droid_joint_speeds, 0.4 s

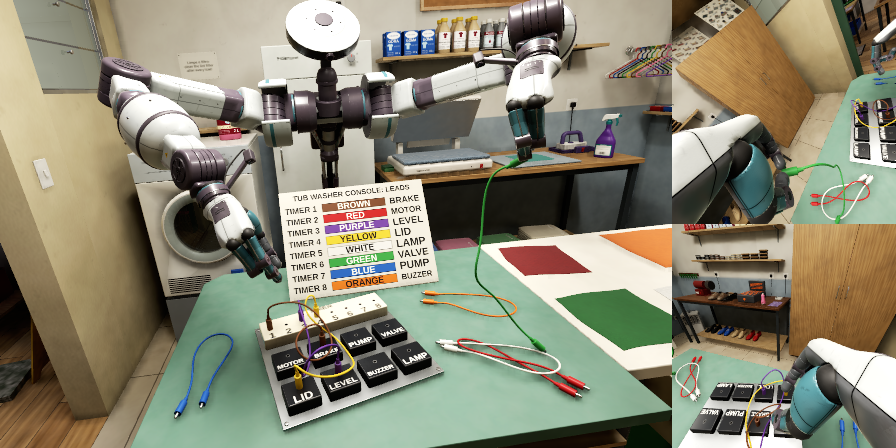R joints 134 50 -133 99 94 -20 57, 800 -195 218, -2 50 -86, 100 2 -1, 17, tips 21 32 153, 23 84 155, 9 54 93. L joints 128 49 -100 85 92 -59 3, 855 264 397, 8 11 -99, -85 53 -1, 0, tips 24 -44 133, 27 -71 136, 9 -56 78. Torso joints 511. Base. Camera 1442 -127 536, -93 8 -35, 11 99 -7

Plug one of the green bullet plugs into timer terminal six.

[-0.24, -0.10, 0.39, 0.23, -0.49, -0.18, 0.39, 0.85, 0.000, 0.000, 0.000, 0.000, 0.000, 0.000, 0.000, 0.000, 0.000, 0.32, -0.01, 0.07, 0.10, 0.03, -0.33, 0.12, 1.00, 0.001, 0.006, 0.002, 0.000, -0.005, 0.003, 0.000, 0.000, 0.000, 0.000, 0.000, 0.000, 0.000]
